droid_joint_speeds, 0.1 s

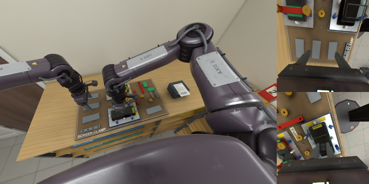R joints 102 11 -110 105 -70 6 107, 397 6 100, 0 0 -100, -97 25 0, 21. L joints 111 39 -121 102 -69 12 61, 486 196 122, 0 -1 -100, -100 0 0, 83. Torso joints 774. Base. Camera 128 -16 626, 57 -16 -81, -27 -96 0

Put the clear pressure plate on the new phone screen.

[-0.11, -0.09, -0.06, -0.12, 0.06, -0.09, -0.03, 1.00, -0.01, 0.06, -0.04, -0.09, 0.01, 0.01, -0.15, 0.24, -0.001, 0.000, 0.000, 0.00]
